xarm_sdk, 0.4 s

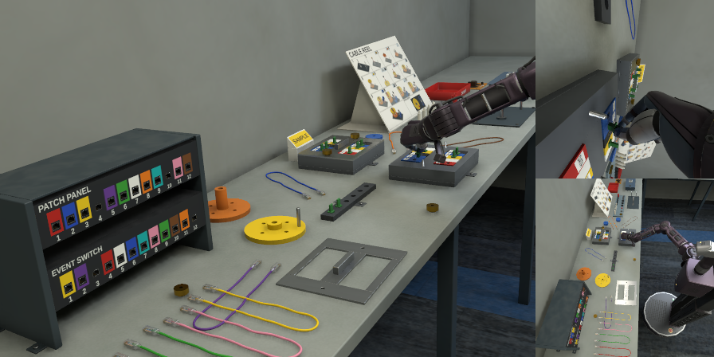R 630 -443 68, 24 -76 -60, 96 26 5, 0, tips 14 34 105, 14 46 106, 5 37 56, -8 34 50, -18 34 45. Base. Camera -170 913 529, 67 -67 -32, -72 -69 -8
arm.set_servo_cartesian([630.2, -442.8, 67.9, 175.4, 52.9, 101.3])
arm.set_gripper_position(0)
arm.move_thumb(14.0, 33.5, 104.8)
arm.move_index(13.6, 45.9, 105.5)
arm.move_middle(4.9, 37.1, 56.4)
arm.move_ring(-8.1, 34.5, 50.0)
arm.move_little(-18.2, 33.9, 45.4)
base.move(0.0, 0.0, 0.0)

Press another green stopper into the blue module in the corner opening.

arm.set_servo_cartesian([630.7, -442.6, 73.8, 175.3, 52.9, 101.3])
arm.move_thumb(14.9, 39.1, 102.8)
arm.move_index(14.6, 40.9, 103.5)
arm.move_middle(4.9, 37.1, 56.8)
arm.move_ring(-8.0, 35.2, 50.4)
arm.move_little(-18.1, 34.0, 44.8)
base.move(0.1, -0.1, 0.0)
